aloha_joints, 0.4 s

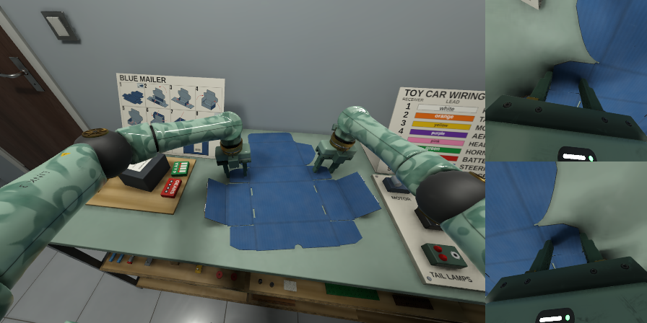R joints 81 17 -69 37 103 -100 37, 652 -223 820, -1 10 -99, 19 -98 -10, 52. L joints 85 18 -91 66 108 -90 88, 587 94 820, 2 -8 -100, 20 -98 8, 52. Torso joints 281. Base. Head 8 46. Camera 170 12 1318, 69 10 -72, 14 -99 0
[1.490, 0.307, -1.581, 1.158, 1.889, -1.577, 1.534, 0.47, 1.405, 0.292, -1.200, 0.641, 1.805, -1.747, 0.648, 0.48, 0.281, 0.000, 0.000, 0.000, 0.143, 0.798]

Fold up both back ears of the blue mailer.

[1.519, 0.336, -1.529, 1.217, 1.926, -1.561, 1.530, 0.45, 1.430, 0.321, -1.146, 0.705, 1.908, -1.827, 0.702, 0.46, 0.281, 0.000, 0.000, 0.000, 0.142, 0.798]
